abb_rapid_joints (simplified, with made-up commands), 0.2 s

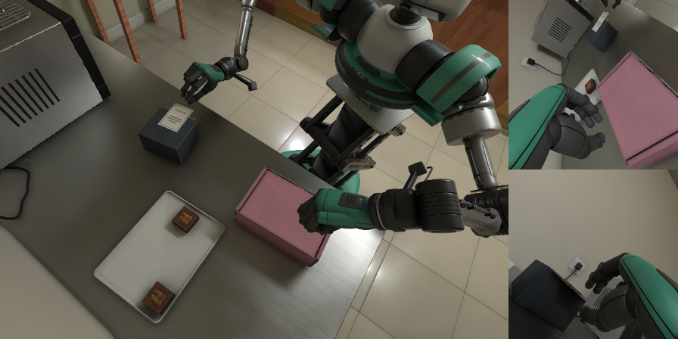R joints 82 79 -105 121 -67 -48 133, 564 -237 978, 90 17 -40, 37 22 90, 26, tips 15 27 125, 24 67 126, 6 67 125, -10 40 66, -21 39 60. L joints 65 60 -28 99 92 -82 -39, 539 277 1064, 25 4 -97, -42 90 -7, 14, tips 15 -32 125, 24 -61 125, 6 -61 125, -9 -40 66, -21 -39 60. Torso joints 224. Base. Camera 782 335 1586, -34 -38 -86, -82 56 8
T_ROB_R: MoveAbsJ [82.4,78.9,-105.0,120.9,-67.3,-47.9,132.7], v10, fine, tool0;
T_ROB_R: g_MoveTo 25.7;
T_ROB_R: Set_thumb [15.3,26.5,124.7];
T_ROB_R: Set_index [23.5,67.1,125.6];
T_ROB_R: Set_middle [6.2,67.3,125.0];
T_ROB_R: Set_ring [-9.8,40.1,66.1];
T_ROB_R: Set_little [-21.3,39.1,59.6];
T_ROB_L: MoveAbsJ [64.9,60.5,-28.1,99.4,92.5,-82.3,-39.5], v10, fine, tool0;
T_ROB_L: g_MoveTo 13.8;
T_ROB_L: Set_thumb [15.2,-32.4,124.6];
T_ROB_L: Set_index [23.6,-61.3,125.1];
T_ROB_L: Set_middle [6.3,-61.1,125.4];
T_ROB_L: Set_ring [-9.5,-40.0,66.1];
T_ROB_L: Set_little [-20.9,-38.9,60.0];
Set_torso [223.8];
Set_base [0.0,0.0,0.0];

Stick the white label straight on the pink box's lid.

T_ROB_R: g_MoveTo 26.2;
T_ROB_R: Set_thumb [15.4,26.6,124.8];
T_ROB_R: Set_index [23.6,67.7,125.9];
T_ROB_R: Set_middle [6.2,67.5,125.1];
T_ROB_R: Set_ring [-9.8,40.1,66.4];
T_ROB_R: Set_little [-20.7,39.2,59.3];
T_ROB_L: MoveAbsJ [64.8,60.7,-28.0,99.5,92.7,-82.3,-39.4], v10, fine, tool0;
T_ROB_L: g_MoveTo 13.7;
T_ROB_L: Set_thumb [15.3,-32.5,124.6];
T_ROB_L: Set_index [23.6,-61.4,125.8];
T_ROB_L: Set_middle [6.2,-61.3,125.5];
T_ROB_L: Set_ring [-9.5,-40.0,66.0];
T_ROB_L: Set_little [-21.4,-39.7,59.5];
